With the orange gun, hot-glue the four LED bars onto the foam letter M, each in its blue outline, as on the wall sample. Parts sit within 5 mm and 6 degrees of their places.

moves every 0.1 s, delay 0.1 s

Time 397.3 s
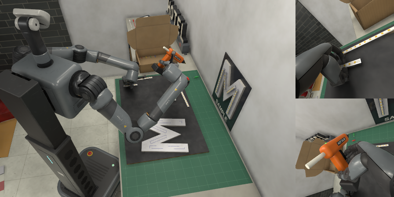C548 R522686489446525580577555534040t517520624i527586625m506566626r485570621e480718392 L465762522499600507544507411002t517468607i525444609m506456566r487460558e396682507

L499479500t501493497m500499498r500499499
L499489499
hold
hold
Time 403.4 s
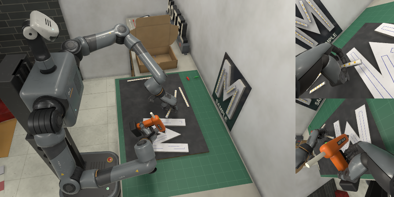C548 R493723404460513591555583512040t517520623i527586625m506565625r485570621e417726336 L534748450506600496402507516002t517468607i525444609m506455563r487458557e460657517

R499503500 L500499500500502500500
hold
hold
R500500501498499498500t500507499i500493500m500495498
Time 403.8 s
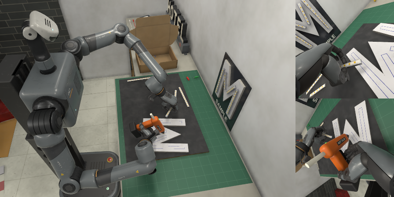C548 R493725404460512591554583513040t517520623i527586625m506565625r485570621e416727336 L534748450506600496402507520002t517468607i525444609m506455563r487458557e460656517

R501502501496498497500t501515497i499488499m500492497
R501507500496498498500t502524495i499484499m500490496
R499510499498499499500i499485499
R491507497t502524494i499484498m500486495r500497500
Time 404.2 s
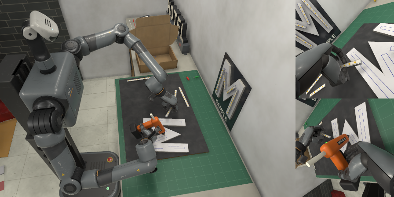C548 R493727404458517589555583510035t518523623i527583625m506566625r485570621e417726335 L534748450506600496402507520002t517468607i525444609m506455563r487458557e460656517

R483502493t501522494
R480499491m500484494e481502496
R480498490i499486499e481501496
R480499490e480500495
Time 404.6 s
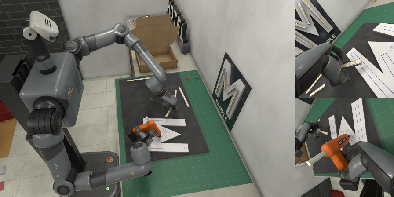C548 R487729401458518589556582510034t517523623i527582624m506566626r486567621e411727334 L534748450506600496402507520002t517468607i525444609m506455563r487458557e460656517

R480499490e480499495
R480500491e480498496
R481499492e481497496
R488499495e489498498
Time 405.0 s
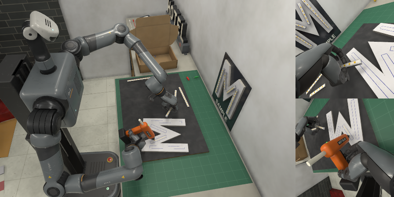C548 R478729397458518589556582510034t517523623i527581625m506566626r486567621e402726332 L534748450506600496402507520002t517468607i525444609m506455563r487458557e460656517

R496499498
hold
hold
hold
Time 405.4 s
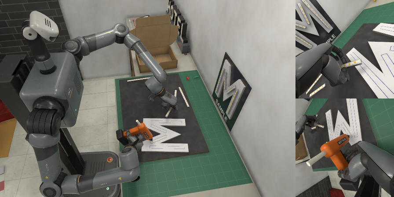C548 R476729396458517589556582510034t517523623i527581625m506566626r486567621e398726331 L534748450506600496402507520002t517468607i525444609m506455563r487458557e460656517

hold
R499497500t500517496i500490499m500489496 Lt501495498i500506497r500499499
R500495500t500513497i500493499m500490497 Li500505497
R500492500t500510498i500494499m500491497 Lt501496499
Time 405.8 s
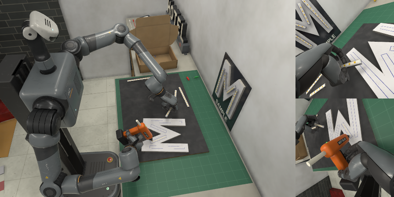C548 R476728396458517589556582510035t517523623i527582625m506566626r486567621e398726331 L534748450506600496402507520002t517468607i525444609m506455563r486457556e460656517

R500490500t500508499i500494500m500492498 L499500499i500505498
R500487500t500507499i500494500 L497500494500504499500i500504498
R499484499t500506499i500495500 L494499488500509499500
R495481496500498499500i500494500m500494498 L488499478500513500500m500500501r500500501
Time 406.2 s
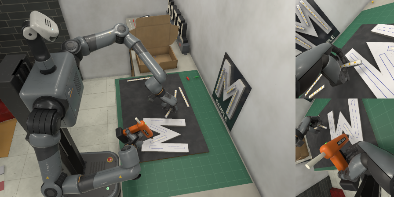C548 R476724396458517589556582510038t516521624i527585625m506565626r486567621e400725330 L533748448507600496403507524002t517468607i525444610m506455563r486457556e460656517

R489479491500497499500t500506499i500495500e500497496 L484500469500516500500
R480483484501494499500m500493497e491494490 L481500463500517500500
R472489478502492499500t501506499e482486479 L480501460500517500500
R469496475502490499500t501506499e477482475 L479503458500517500500
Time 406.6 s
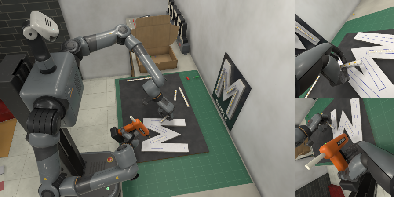C548 R470717391453518586556582514039t516520624i527585625m506565626r486567621e399724327 L526748434506600495412507546002t517468607i525444610m506455564r486457557e462656514

R471499476502490498500m500494498e477479476 L479504458500517500500
R477501481501492499500t500506499e481484484 L480507459500516500500
R484502487501495499500e486491493 L481511463499515500500
R492501494i500495500 L486515473499511500500
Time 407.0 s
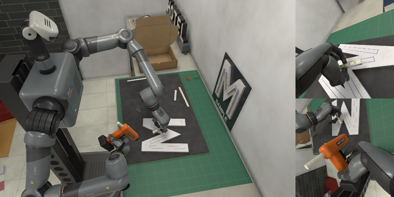C548 R459716382443517581555581521039t517519624i527585625m506564625r486567621e389716318 L518750418505600495424507564002t517468607i525444610m506455564r486457557e467657505

R497500498500499500500i500495500 L492516484500507500500
L496510493
L499503498m500501501r500501501
L499500500499500499500t501497499
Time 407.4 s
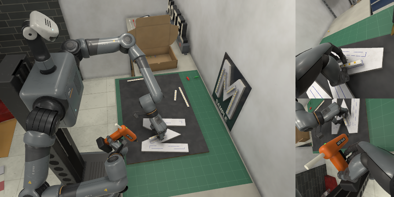C548 R457717381442517579555581523039t517519624i527585625m506564625r486567621e387715317 L514756409504600494432507573002t517468607i525444610m506455564r486457557e469661499

hold
hold
hold
hold
L500500500
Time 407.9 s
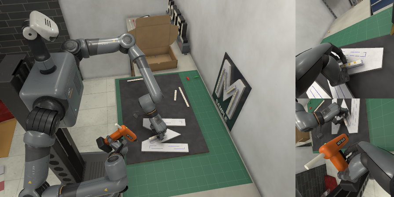C548 R457717381442517579554581523039t517519624i527585625m506564625r486567621e388715317 L514756409504600494432508573002t517468607i525444609m506456565r487458558e469661499

hold
L500500500
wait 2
L503502498501499500500
L505505496501498499500
R500499500 L505509496
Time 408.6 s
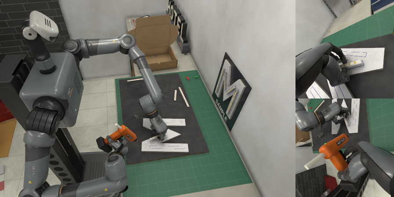C548 R456717381442517579555581523039t517519624i527585625m506564625r486567621e388715317 L515757409504600494432507573002t517468607i525444609m506456565r487458558e470662498

L503510498
L502509499
L501507500
L500504500
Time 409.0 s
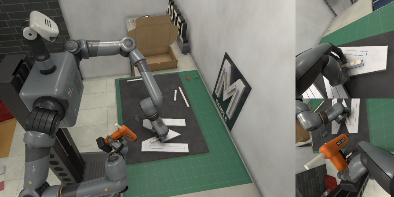C548 R457717381442517579555581523039t517519624i527585625m506564625r486567621e388715317 L516761408505600495431508572002t517468607i525444609m506456565r487458558e470665496

hold
Rt501506500
Li500503498
L500501501t500499500i500501500
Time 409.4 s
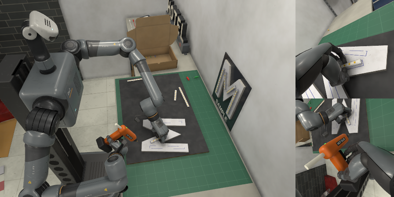C548 R456717381442517579555581523039t517519624i527585625m506564625r486567621e388715317 L516761408505600494431508572002t517469607i525444609m506456565r487458558e470665495

L500500501t500501500i500499500
Lt500502500i500499500
Lt500502500i500498500
Lt500503500i500497500
Lt500506501i501492500m500500502r500500501
